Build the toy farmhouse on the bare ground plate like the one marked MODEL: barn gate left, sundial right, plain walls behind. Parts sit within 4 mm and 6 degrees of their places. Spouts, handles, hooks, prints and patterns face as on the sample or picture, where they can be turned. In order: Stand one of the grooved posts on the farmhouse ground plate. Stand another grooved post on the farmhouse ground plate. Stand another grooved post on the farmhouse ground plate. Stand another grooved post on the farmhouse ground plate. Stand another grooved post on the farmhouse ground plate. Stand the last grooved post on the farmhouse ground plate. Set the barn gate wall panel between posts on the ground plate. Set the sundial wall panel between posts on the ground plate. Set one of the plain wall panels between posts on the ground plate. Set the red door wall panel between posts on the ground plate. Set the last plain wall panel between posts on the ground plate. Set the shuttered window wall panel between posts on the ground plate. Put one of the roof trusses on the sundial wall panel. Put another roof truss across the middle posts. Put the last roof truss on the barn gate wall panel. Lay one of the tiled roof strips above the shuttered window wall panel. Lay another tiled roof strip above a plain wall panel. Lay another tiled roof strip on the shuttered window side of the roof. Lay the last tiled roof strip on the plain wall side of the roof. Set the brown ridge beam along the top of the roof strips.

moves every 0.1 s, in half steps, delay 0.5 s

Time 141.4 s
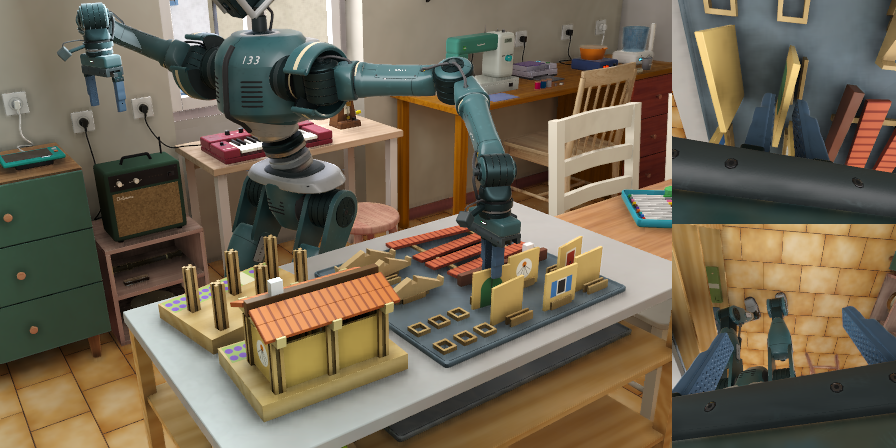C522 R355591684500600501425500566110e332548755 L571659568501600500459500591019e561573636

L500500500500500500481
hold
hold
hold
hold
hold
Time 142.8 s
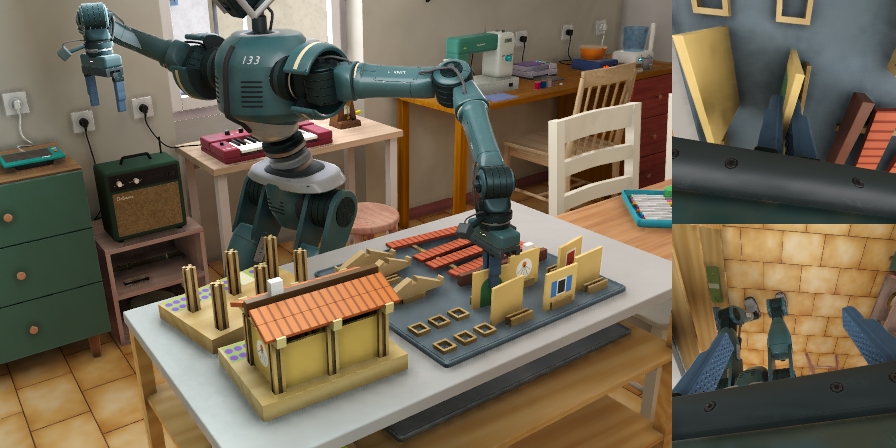C522 R355591684500600501425500566110e332548755 L571662568501600500459500591005e561574635

L418436512501528502500
L405454515500532500500
L397466518500536500500
L395474519501536502500e500500500
L395478519501536502500e498504491
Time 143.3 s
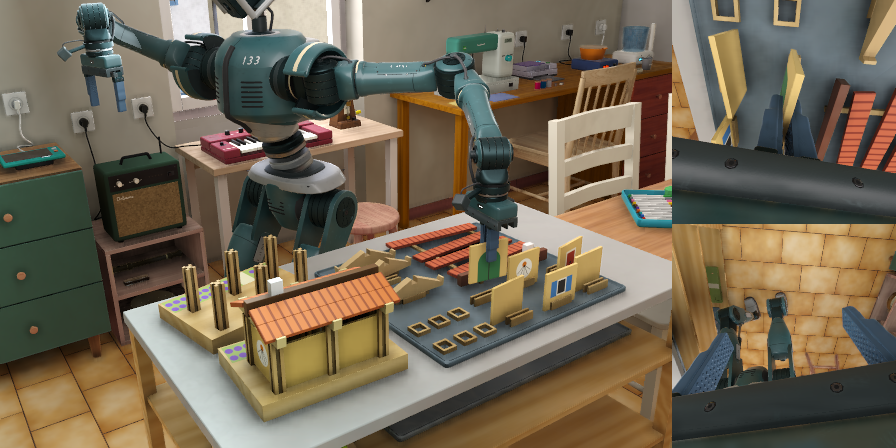C522 R355591684500600501425500566110e332547755 L564642569501600500466501594005e563569643

L394478517501536502500e496506483
L395476519500538500500e493504477
L394476517498538501500e491506471
L395478519501536502500e487508461
L395478519501536502500e482512452
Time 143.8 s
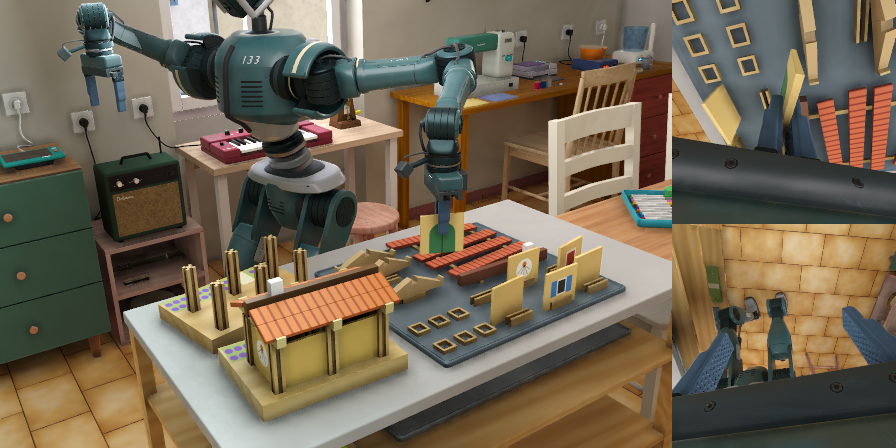C522 R355591684500600501425500566110e332548755 L541633573501600499494501600005e563567644

L397480518500536500500
L398482519500536500500
L399482518501534502500
L401484516501534502500
L401486516500534500500
